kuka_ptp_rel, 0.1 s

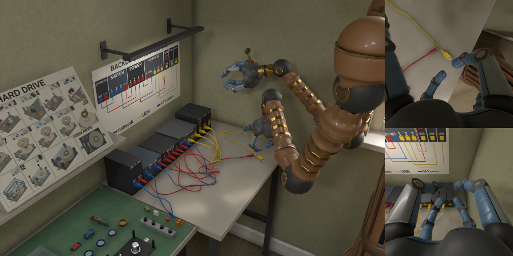R joints 84 9 -76 130 12 -62 135, 731 -336 332, 93 -1 -36, -26 -70 -66, 43, tips 0 -32 179, 31 0 179, 0 31 179, -32 0 178. L joints -35 19 -18 96 6 -105 116, 477 -229 69, 8 -12 -99, -48 -87 7, 26, tips 0 23 163, 146 0 157, 0 -23 163, -146 0 157. Torso joints 455. Base. Camera -12 1209 1011, 45 -74 -49, -85 -52 0

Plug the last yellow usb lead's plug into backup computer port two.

R: GRIP(42.8)
L: PTP_REL {A1 -0.36, A2 0.60, A3 -0.16, A4 -2.84, A5 -0.39, A6 1.05, A7 0.13}
